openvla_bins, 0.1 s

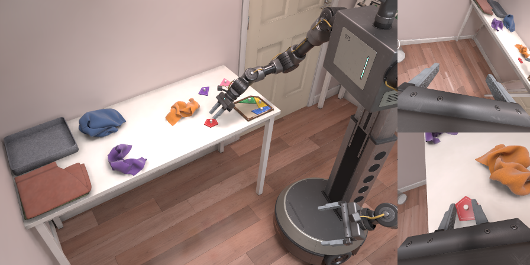R 80 -99 1846, -66 70 25, -40 -62 67, 36. L 424 314 1146, -73 30 61, 10 -83 54, 110. Base. Camera 1255, -3 -73 -68

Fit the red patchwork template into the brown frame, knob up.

126 131 130 128 128 128 84 128 128 128 128 128 128 255 128 128 128
